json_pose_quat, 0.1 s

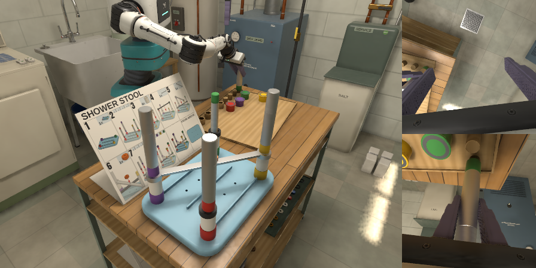R 515 91 118, 36 55 -76, -84 55 0, 31. L 420 308 340, 0 0 -100, 0 100 0, 128. Base. Camera 504 -1269 618, -12 82 -55, 99 15 0
{"right": {"position": [0.515, 0.091, 0.118], "rotation": [0.307, -0.445, 0.825, 0.165], "gripper": 0.031}, "left": {"position": [0.420, 0.308, 0.340], "rotation": [0.000, -0.001, 1.000, 0.000], "gripper": 0.128}, "base": [0.000, 0.000, 0.000]}

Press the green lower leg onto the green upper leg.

{"right": {"position": [0.514, 0.090, 0.143], "gripper": 0.000}}
